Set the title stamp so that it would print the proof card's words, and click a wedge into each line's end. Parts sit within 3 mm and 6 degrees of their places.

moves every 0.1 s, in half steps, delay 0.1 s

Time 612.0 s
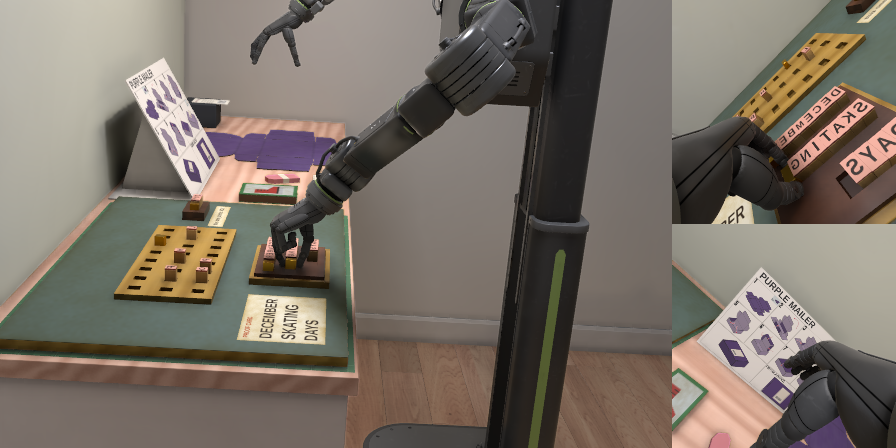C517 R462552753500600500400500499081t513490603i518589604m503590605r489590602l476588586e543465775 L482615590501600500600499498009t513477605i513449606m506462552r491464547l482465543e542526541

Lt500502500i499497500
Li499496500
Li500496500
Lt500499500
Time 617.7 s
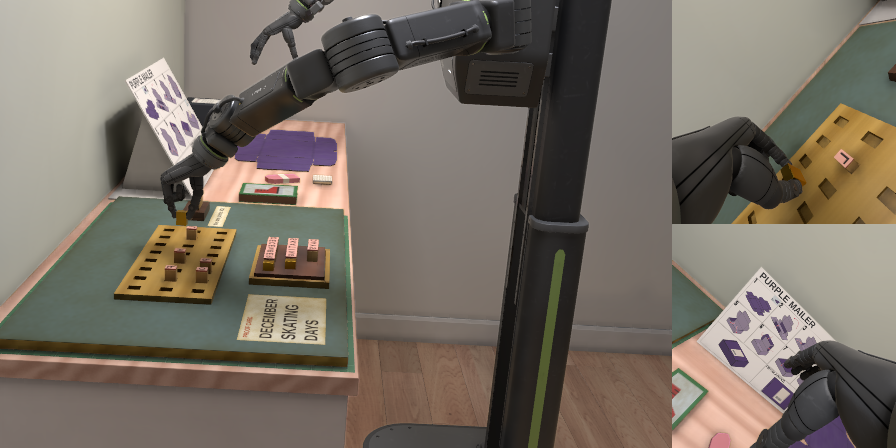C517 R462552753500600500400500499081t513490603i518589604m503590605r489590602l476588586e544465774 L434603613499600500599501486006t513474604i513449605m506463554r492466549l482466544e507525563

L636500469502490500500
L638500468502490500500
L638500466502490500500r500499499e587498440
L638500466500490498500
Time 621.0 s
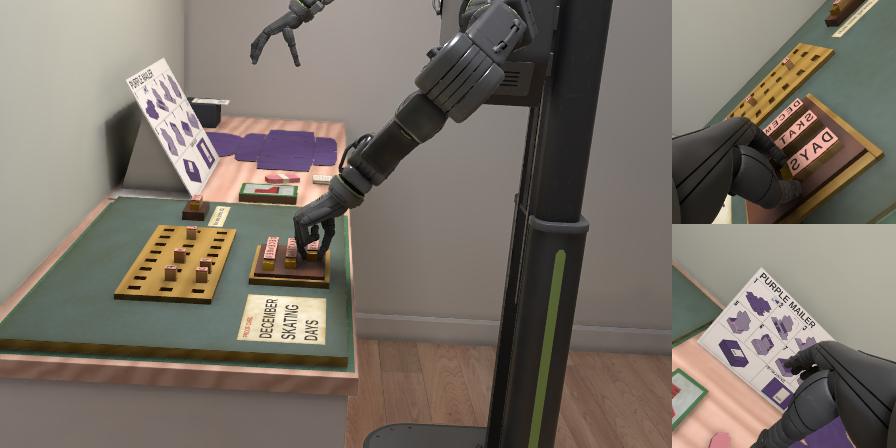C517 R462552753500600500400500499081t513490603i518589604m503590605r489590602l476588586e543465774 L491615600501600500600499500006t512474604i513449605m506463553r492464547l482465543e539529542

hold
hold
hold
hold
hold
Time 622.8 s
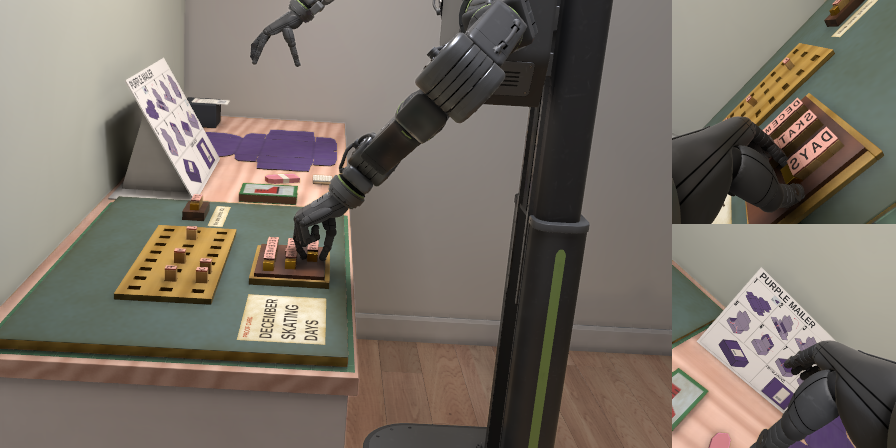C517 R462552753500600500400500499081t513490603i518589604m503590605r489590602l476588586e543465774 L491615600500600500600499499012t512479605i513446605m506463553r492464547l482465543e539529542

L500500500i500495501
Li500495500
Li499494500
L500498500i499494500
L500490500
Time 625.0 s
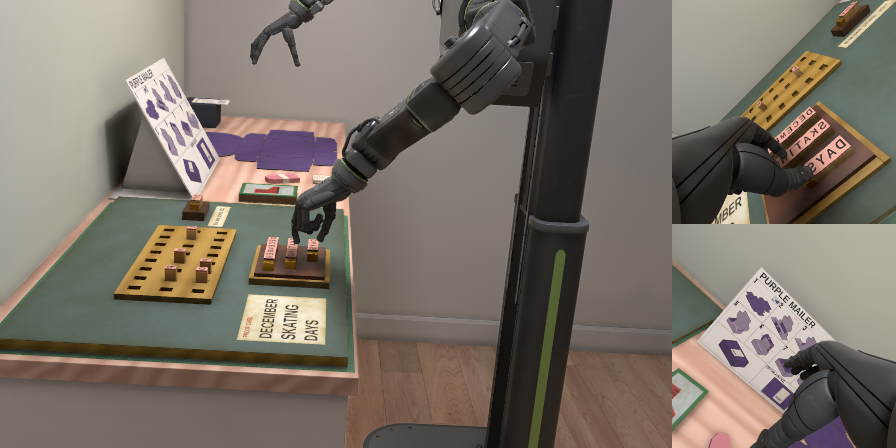C517 R462552753500600500400500499081t513490603i518589604m503590605r489590602l476588586e543465774 L491608599500600500600500500012t538466602i513423606m504460583r492468566l482468553e543525540

Lt496463470i507478483r495422495l484431505
Lt491480484i504495495m502476486r499463487l489458492
Li500504504m501493493r500492494
Lt497506505i495520516m500517510r501508505l499500499
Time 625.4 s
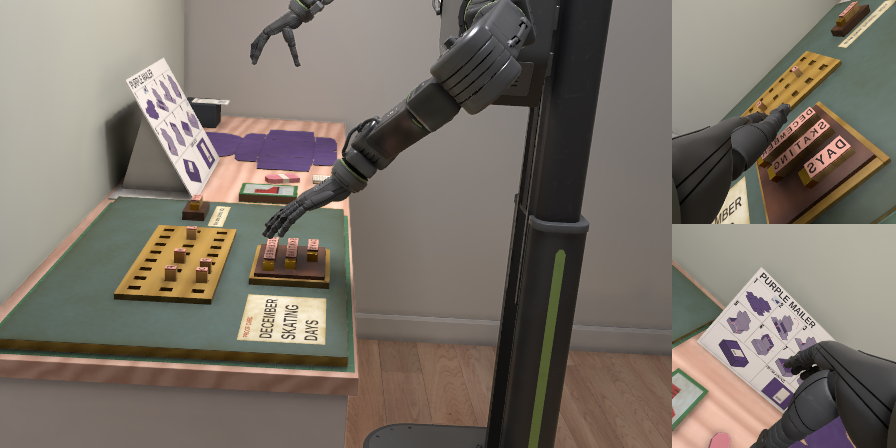C517 R462552753500600500400500499081t513490603i518589604m503590605r489590602l476588586e543465774 L491608599500600500600500500025t553417564i522381583m503377592r485385589l466403578e543525540

Lt493519511i492547523m499558512r502539512l503519509
Lt484530510i493562517m501581485r505572493l511552502
Lt474537500i498556505m502563461r505567463l514560480
Lt476530493i501534497m503528462r503538457l510541465
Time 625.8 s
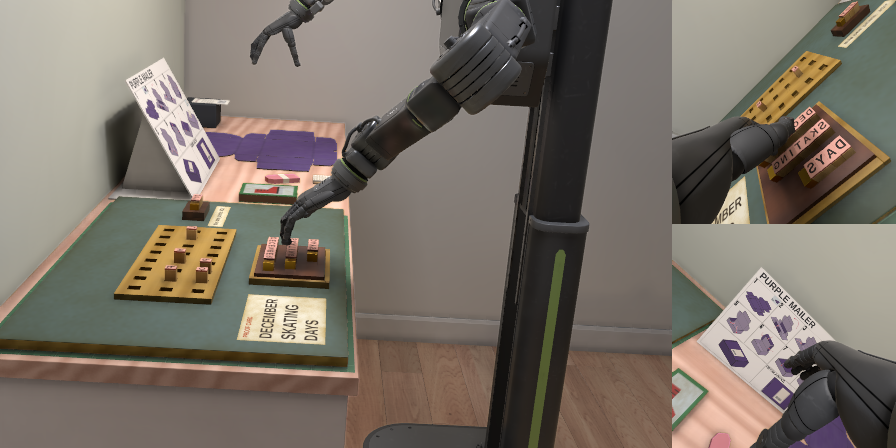C517 R462552753500600500400500499081t513490603i518589604m503590605r489590602l476588586e543465774 L491608599500600500600500500000t542432575i514425607m503436601r489429600l471427587e543525540

Lt484519494i501514497r501509473l505512472
Lt493507497i500505498l503501490
Lt497503498i500504499m500500498r500500497l501500496
L502500500l501500497
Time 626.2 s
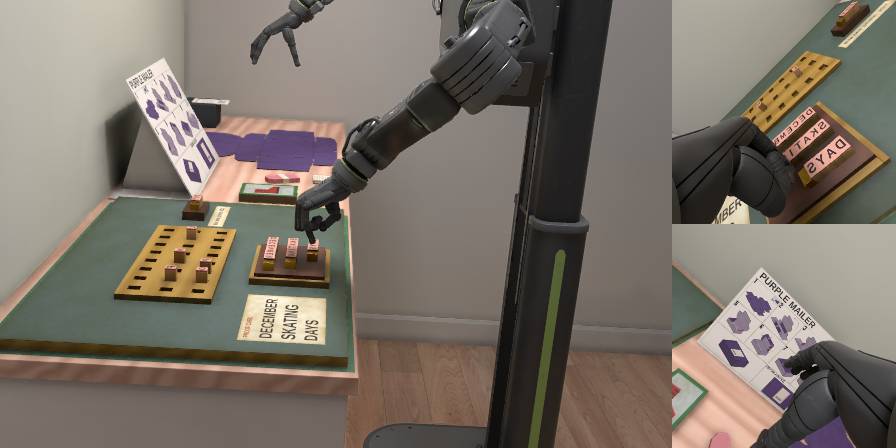C517 R462552753500600500400500499081t513490603i518589604m503590605r489590602l476588586e543465774 L491608599500600500600500500000t519461568i514459605m506463564r492466557l481467553e543525540

L502504500
L502510500i500499500
L502516502
L502518502
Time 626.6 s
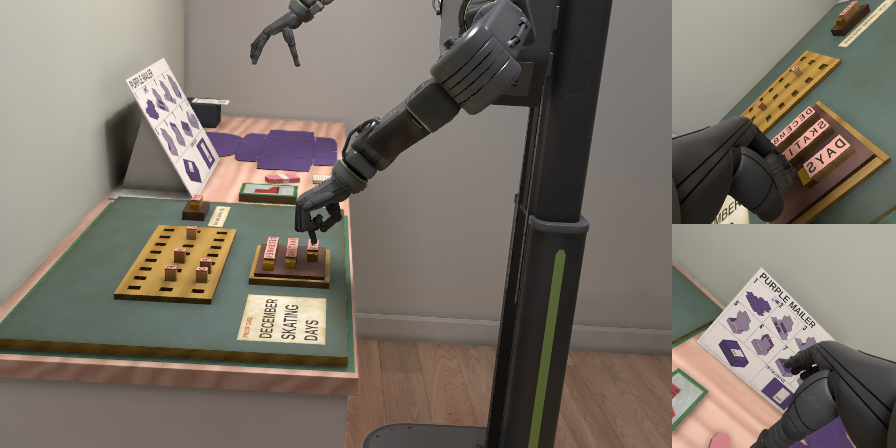C517 R462552753500600500400500499081t513490603i518589604m503590605r489590602l476588586e543465774 L491608599500600500600500499000t518463567i515461604m505463562r492466556l481467550e543525540

L502518500
L502516500i500499501
L502514500
L502514500
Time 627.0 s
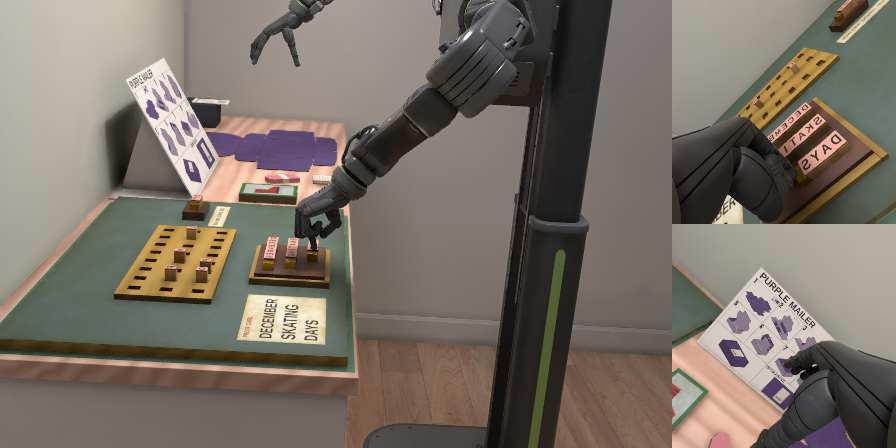C517 R462552753500600500400500499081t513490603i518589604m503590605r489590602l476588586e543465774 L491611599500600500600500500000t518463567i515461604m505463562r492466556l482467550e542527541

L503514497
L503516497i499498501
L505520495
L505520495
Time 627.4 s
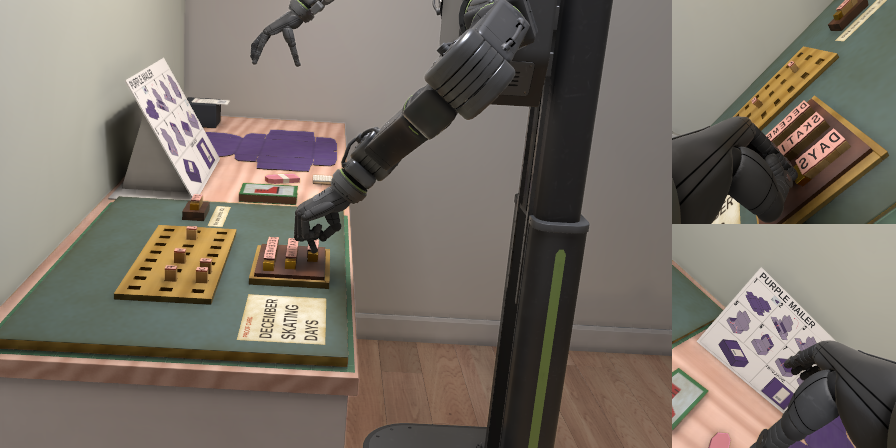C517 R463552753500600500400500499081t513490603i518589604m503590605r489590602l476588586e543465774 L491612599499600500600501499000t518463567i515463603m505463562r492466556l482467550e542527541

Li499495502
hold
Li499494502
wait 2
L505514497i499493502
L506508499
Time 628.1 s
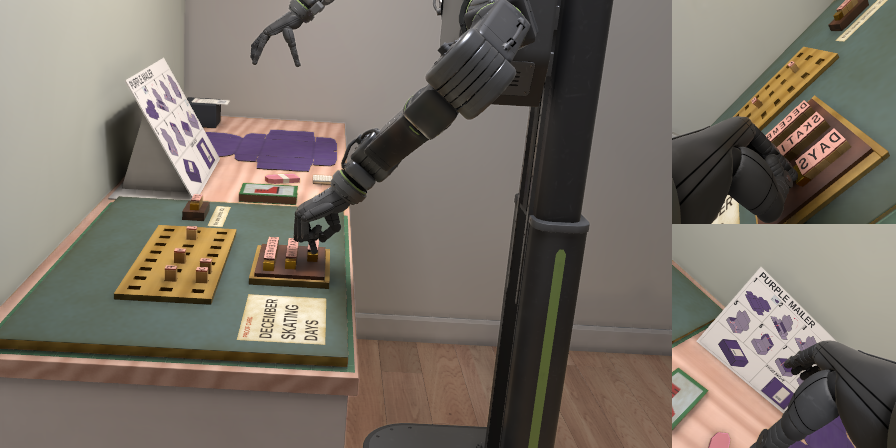C517 R463552753500600500400500499081t513490603i518589604m503590605r489590602l476588586e543465774 L491612599499600500600501499000t518463567i515463603m505463562r492466556l482467550e542527541

L504498499i498491503
L502490500i498490503
L497480495i498493502
L491474488i499493502
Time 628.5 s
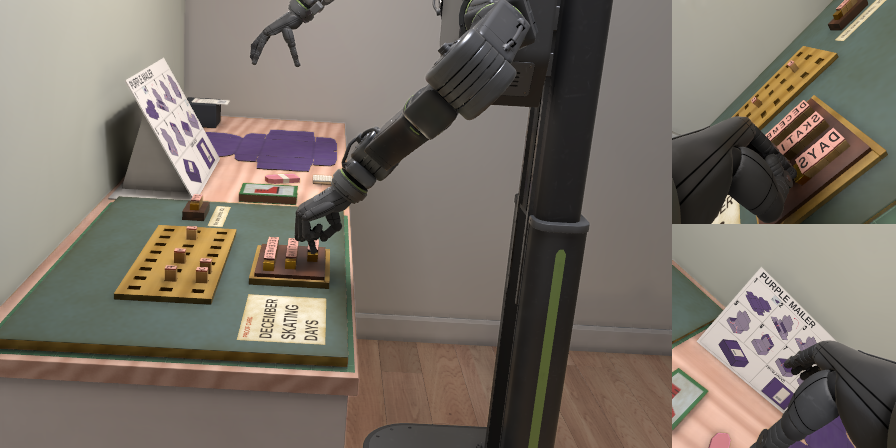C517 R462552753500600500400500499081t513490603i518589604m503590605r489590602l476588586e543465774 L491612599500600500600500500000t518463567i514458605m505463562r492466556l482467550e542527541

L480476476i500501500
L472482463i501504499
L463492453i501505499
L460500449
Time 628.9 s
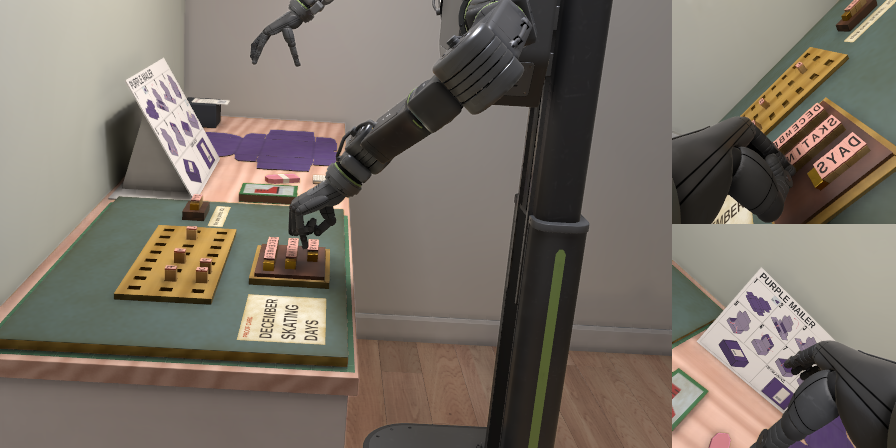C517 R463552753500600500400500499081t513490603i518589604m503590605r489590602l476588586e543465774 L488609595500600500600500499000t518463567i514457605m505463562r492466556l482467550e544525540

L466506458
L477512470i500501500
L488514484
L496516493
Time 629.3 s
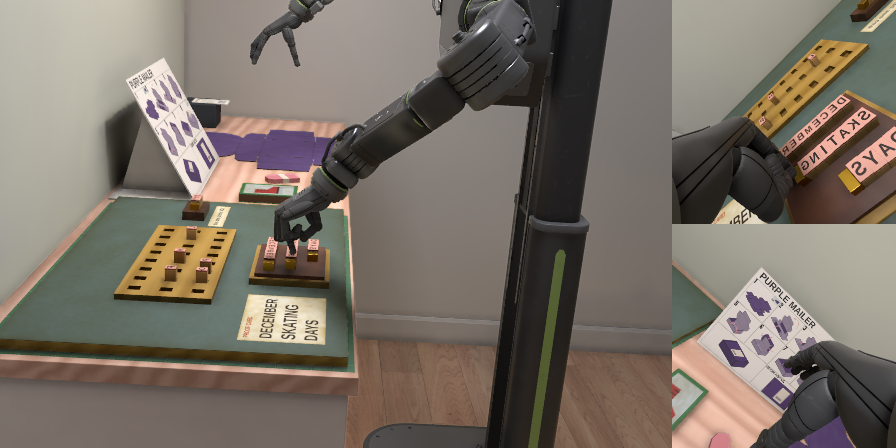C517 R462552753500600500400500499081t513490603i518589604m503590605r489590602l476588586e543465774 L483610589500600500600500499000t518463567i515459605m505463562r492466556l482467550e545523539

L500514498
L502514500
L502514500
L502514500
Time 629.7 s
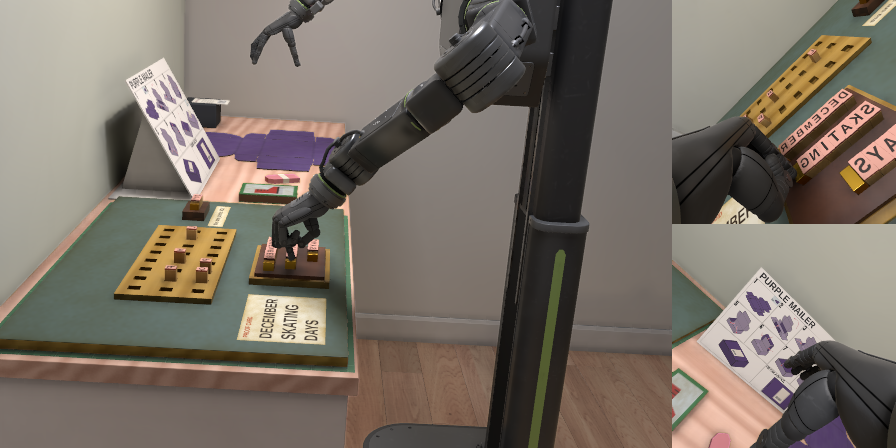C517 R462552753500600500400500499081t513490603i518589604m503590605r489590602l476588586e543465774 L482612588500600500600500500000t518463567i515461604m505463562r492466556l482467550e545524540

L503518497e487504505
L505520497
L505520495
hold
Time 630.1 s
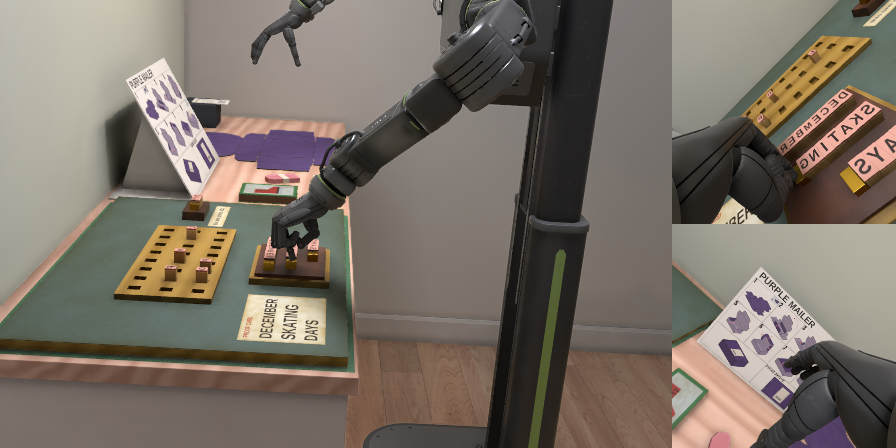C517 R463552753500600500400500499081t513490603i518589604m503590605r489590602l476588586e543465774 L482612588499600500600501499000t518463567i515463604m505463562r492466556l482467550e544524540

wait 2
L506512499
L506506499i499496501
L506498501
L504490501i499495502
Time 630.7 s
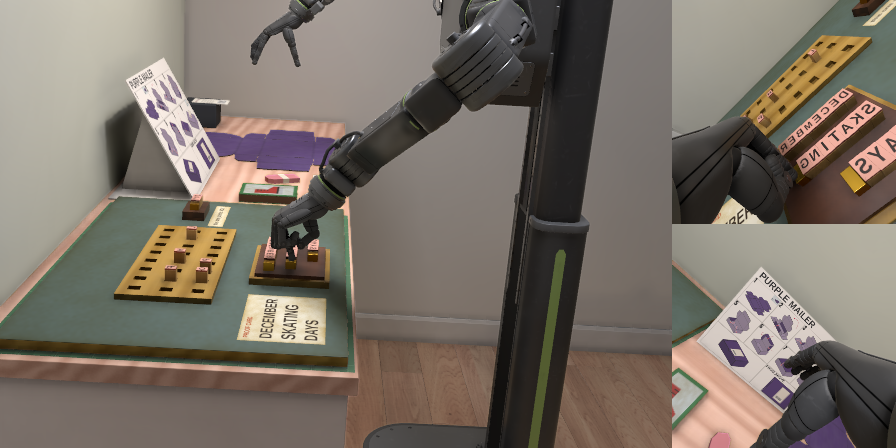C517 R462552753500600500400500499081t513490603i518589604m503590605r489590602l476588586e543465774 L482612588499600500600501499000t518463567i515463604m505463562r492466556l482467550e544524540

L500480500i499496501
L493472497i499495502
L482474494i500498501
L469482488
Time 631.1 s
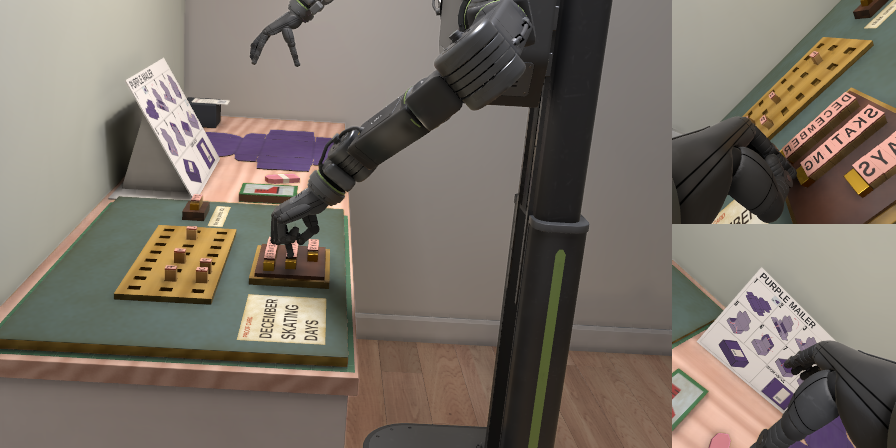C517 R462552753500600500400500499081t513490603i518589604m503590605r489590602l476588586e543465774 L482610588500600500600500499000t518463567i514460605m505463562r492466556l482467550e545523539

L460492484i500501500
L458500484
L466508487
L478514490
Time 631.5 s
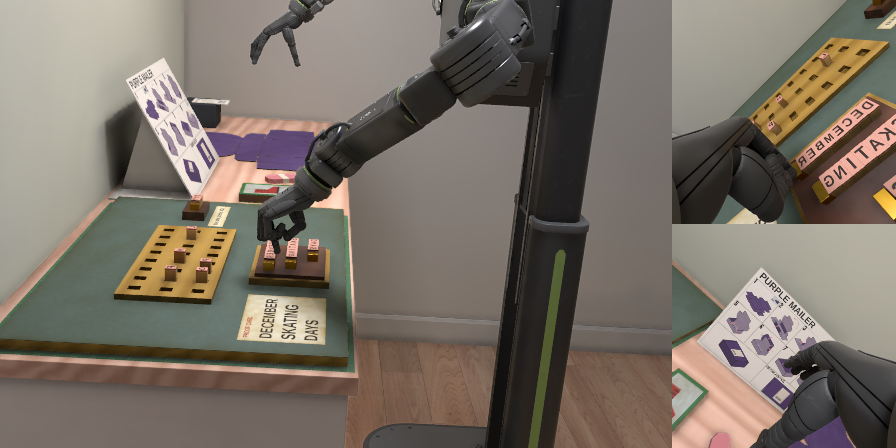C517 R462552753500600500400500499081t513490603i518589604m503590605r489590602l476588586e543465774 L476609586500600500600500499000t518463567i515460604m505463562r492466556l482467550e543523540

L491516494
L497516497
L500514498
L502512500
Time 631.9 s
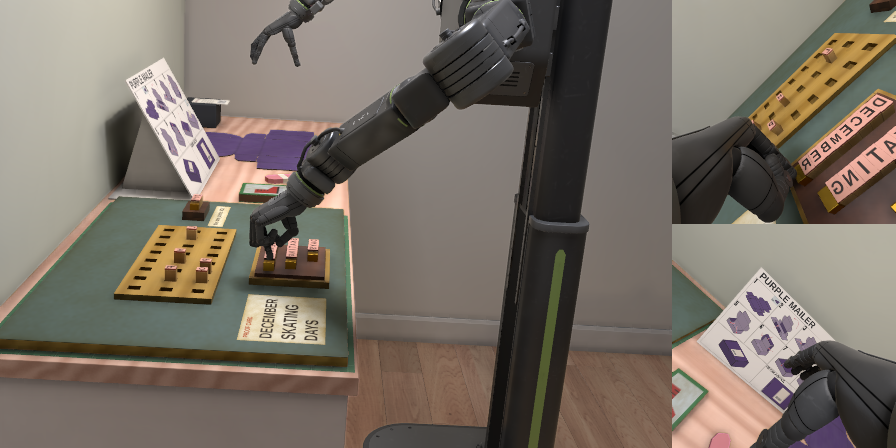C517 R462552753500600500400500499081t513490603i518589604m503590605r489590602l476588586e543465774 L474611585500600500600500499000t518463567i515461604m505463562r492466556l482467550e541524540

L502512500
L504514499
L503518497
L505520497
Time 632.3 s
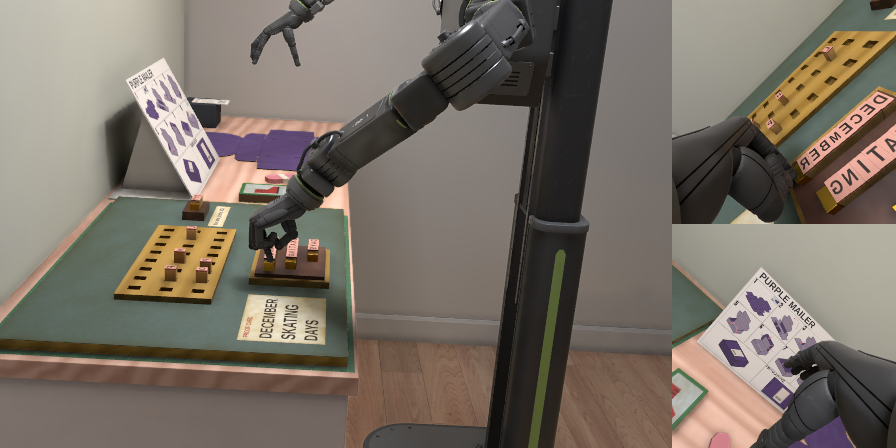C517 R463552753500600500400500499081t513490603i518589604m503590605r489590602l476588586e543465774 L473612585499600500600501500000t518463567i515462604m505463562r492466556l482467550e540524541

L505520497
L505520497
hold
hold
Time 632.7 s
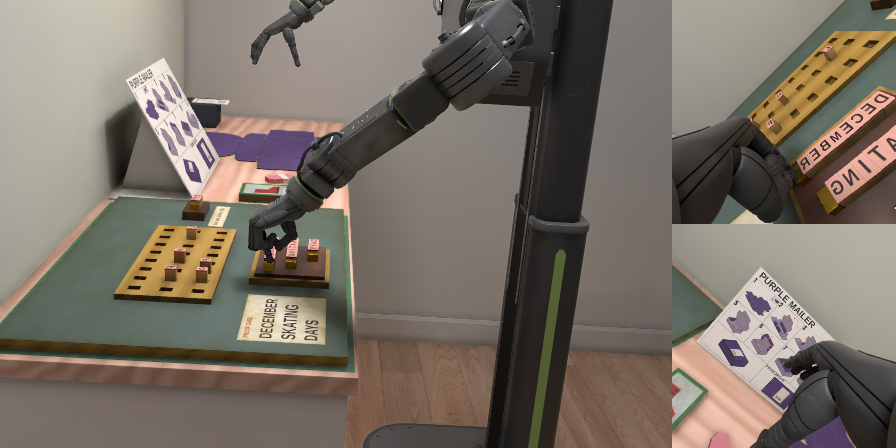C517 R463552753500600500400500499081t513490603i518589604m503590605r489590602l476588586e543465774 L473612585499600500600501499000t518463567i515463604m505463562r492466556l482467550e540524541

hold
L506512499i499497501
L506506501i499496501
L504498501
L504488501i499496501
L506476501
L509462502
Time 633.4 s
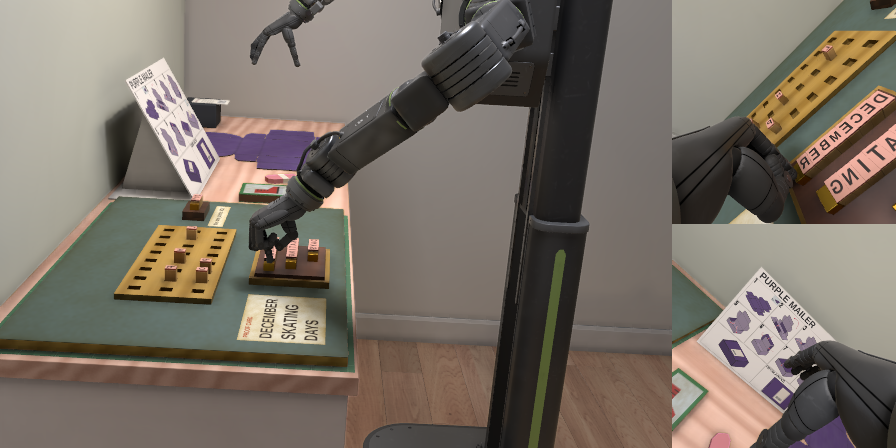C517 R462552753500600500400500499081t513490603i518589604m503590605r489590602l476588586e543465774 L473612585500600500600500500000t518463567i515462604m505463562r492466556l482467550e541524541

L516446501i500499500
L524436499
L532428497i500499500
L538426496i500499500
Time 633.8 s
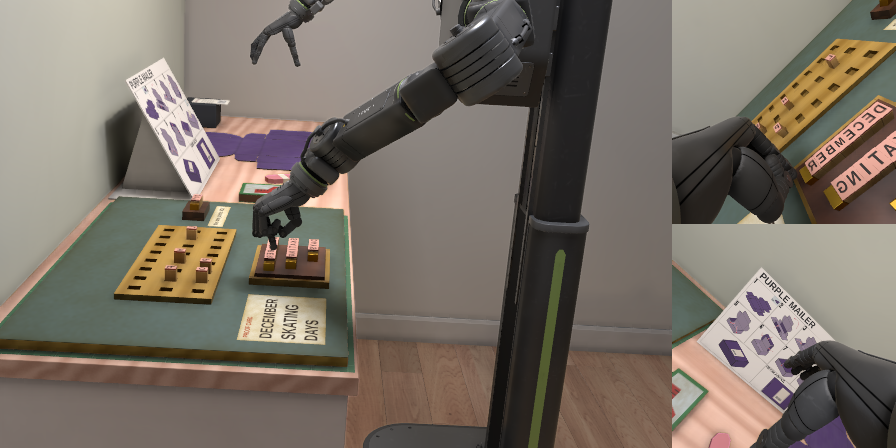C517 R462552753500600500400500499081t513490603i518589604m503590605r489590602l476588586e543465774 L475605585500600500600500500000t518463567i515462604m505463562r492466556l482467550e545522539

L542426495i500499500
L546430496i499498501
L546434496
L544440497i500499501
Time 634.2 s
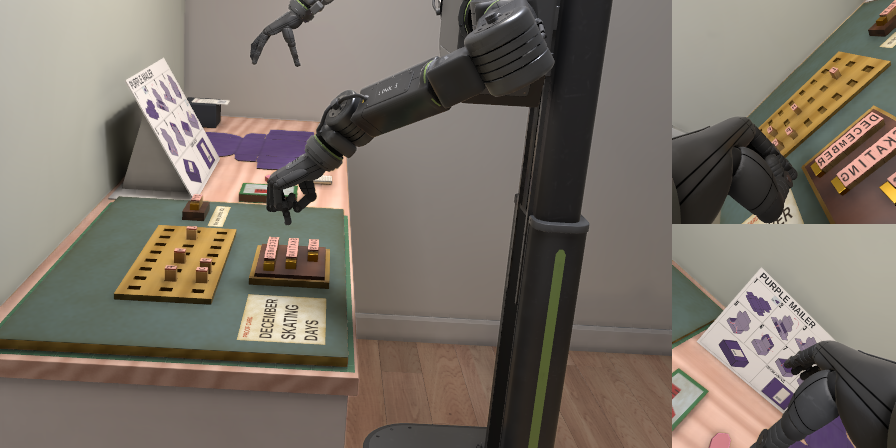C517 R462552753500600500400500499081t513490603i518589604m503590605r489590602l476588586e543465774 L481594584500600500600500500000t518463567i515462604m505463562r492466556l482467550e555518537

L540448497i500499500
L536458496
L528468498
L520478498
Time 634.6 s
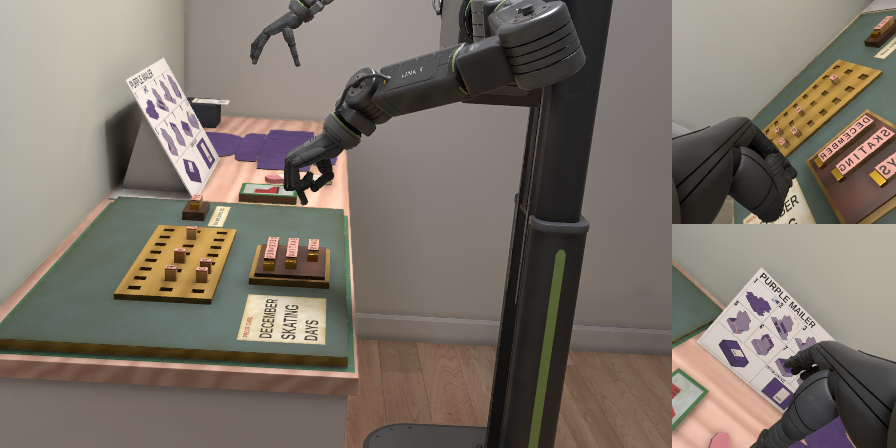C517 R462552753500600500400500499081t513490603i518589604m503590605r489590602l476588586e543465774 L487585583499600500600501500000t518463567i515461604m505463562r492466556l482467550e564515536

hold
hold
hold
hold
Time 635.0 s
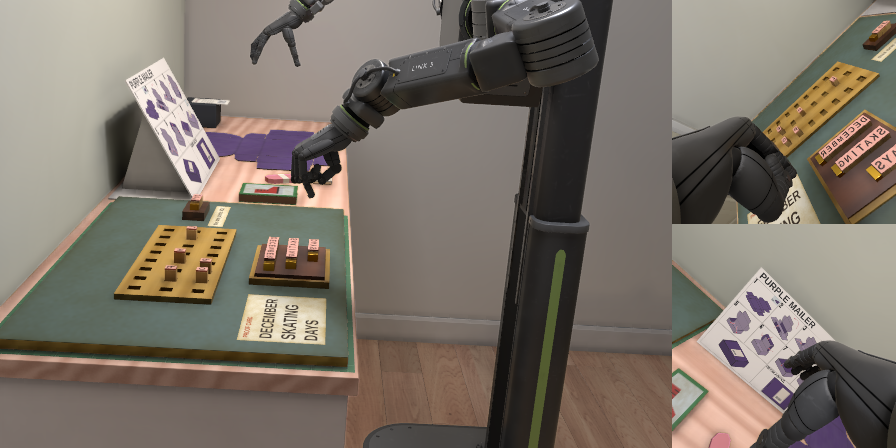C517 R462552753500600500400500499081t513490603i518589604m503590605r489590602l476588586e543465774 L490583583500600500600500500000t518463567i515460604m505463562r492466556l482467550e568515536

Lt500500502i499497501
Lt499502515i499485504m499500510r500501504l500501501
Lt497516532i500468504m498488529r499499521l500502512
Lt496535534i501461500m498469539r498477542l499491532
Lt496544520i504467496m499452530r498453541l495464539
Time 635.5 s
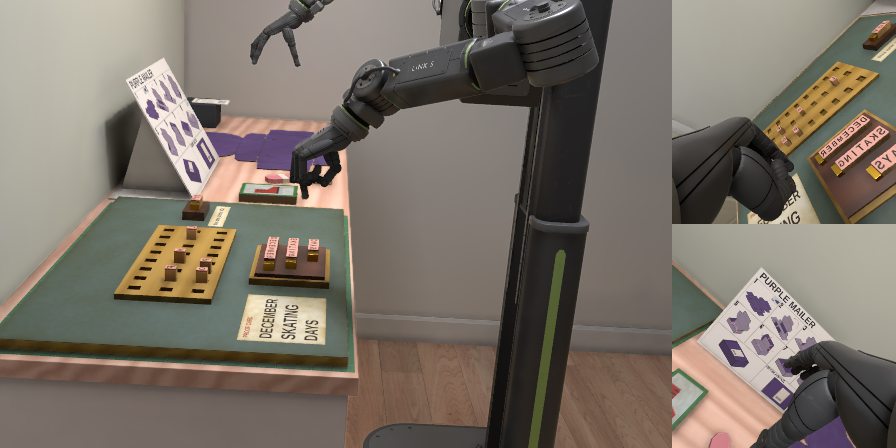C517 R462552753500600500400500499081t513490603i518589604m503590605r489590602l476588586e543465774 L490583583500600500600500500000t517465584i513444608m505463576r491468563l482469553e568515536

Lt498531505m500464513r499447522l495446522
Lt499517498m500478502r500469504l497458504
Lm500489499r500485498l500480495
Lm500494500r500493499l500493497
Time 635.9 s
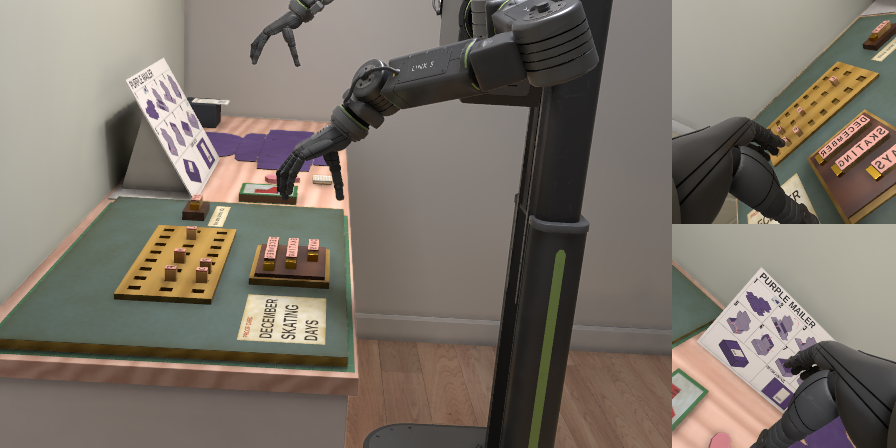C517 R462552753500600500400500499081t513490603i518589604m503590605r489590602l476588586e543465774 L490583583500600500600500499079t513507604i517415606m503417605r490417603l477421590e568515536

Ll499495498
hold
hold
hold
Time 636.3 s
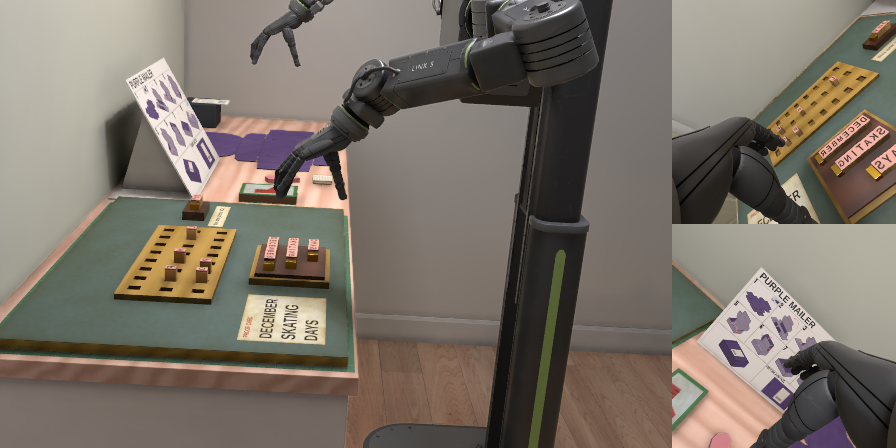C517 R462552753500600500400500499081t513490603i518589604m503590605r489590602l476588586e543465774 L490583583500600500600500499081t513510603i517415606m503411605r490410602l476413586e568515536

hold
hold
hold
hold
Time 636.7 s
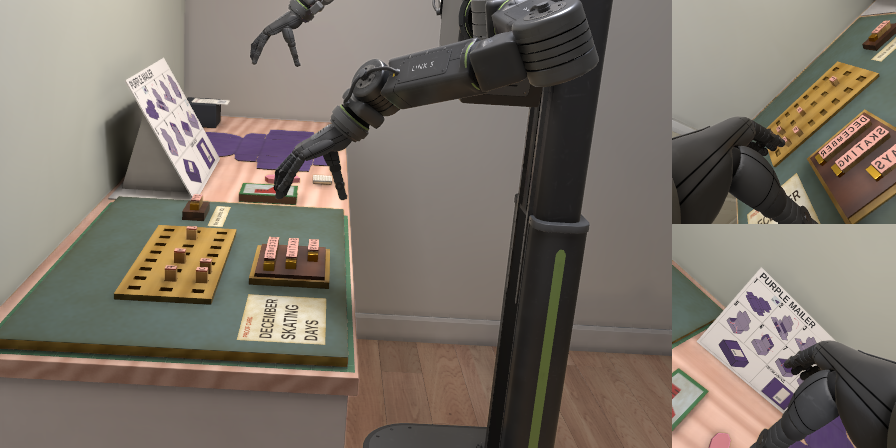C517 R462552753500600500400500499081t513490603i518589604m503590605r489590602l476588586e543465774 L490583583500600500600500499081t513511603i517415605m503411605r490410602l476414587e568515536

hold
hold
hold
hold
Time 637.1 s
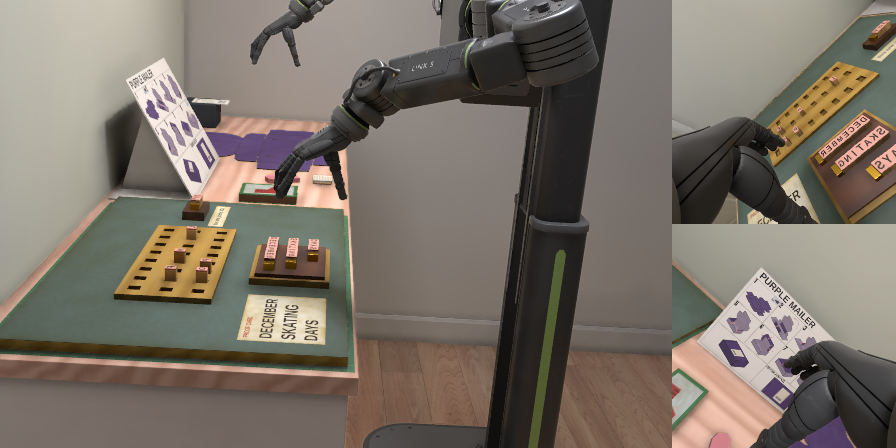C517 R462552753500600500400500499081t513490603i518589604m503590605r489590602l476588586e543465774 L490583583500600500600500499081t513510603i517415605m503411605r490410602l476414587e568515536

done
